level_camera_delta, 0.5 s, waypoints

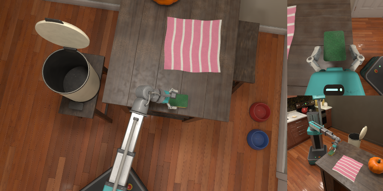R 160 1150 168, 82 57 -9, -10 -1 -99, 70. Camera 1203, 0 99 16, 100 0 0

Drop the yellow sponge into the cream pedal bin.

R517522502502499516500
